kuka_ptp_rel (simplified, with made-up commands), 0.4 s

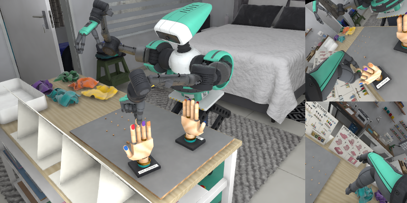R joints 119 63 -50 104 -95 112 -144, 461 -302 1193, 0 -1 -100, 100 0 0, 96, tips 15 -12 123, 21 106 124, 4 106 125, -13 107 122, -28 104 102. L joints 118 23 -90 27 133 -112 -96, 612 216 1038, 0 -6 -100, 40 92 -5, 5, tips 17 -32 124, 17 -58 126, 6 -45 63, -10 -43 56, -22 -42 51. Torso joints 162. Base. Camera 1127 875 1512, -60 -67 -44, -72 69 -6

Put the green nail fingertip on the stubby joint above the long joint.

R: PTP_REL {A1 -0.05, A2 0.03, A3 -0.01, A4 -0.08, A5 -0.03, A6 -0.06, A7 -0.10}
L: PTP_REL {A1 -0.35, A2 0.55, A3 0.37, A4 1.06, A5 -0.27, A6 0.46, A7 0.29}
L: GRIP(0.0)
